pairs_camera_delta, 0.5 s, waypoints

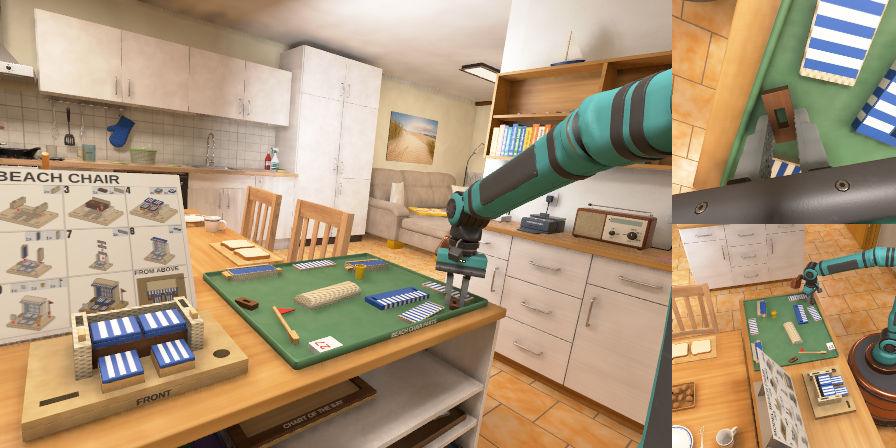R 289 186 875, -9 98 18, -95 -14 27, 21. Base. Camera 1136, 9 -98 -18

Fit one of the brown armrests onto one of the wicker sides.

position x=-8 y=-27 z=-10 rotation rx=+0.1 ry=-0.4 rz=+0.0 grip=-21 | base forward=+0 left=-1 turn_left=+0.0
